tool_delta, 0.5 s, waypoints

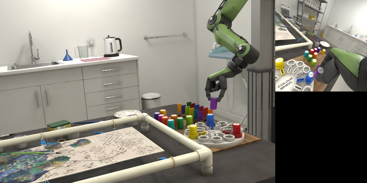R 294 315 1253, -21 97 -14, -78 -8 62, 13, tips 15 26 124, 15 65 125, 7 44 64, -10 42 56. Base. Camera 450, -2 21 98, 100 7 0

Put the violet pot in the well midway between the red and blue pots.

R513415530503492528487t501512497i502488497m500500500r500499500 B500500500
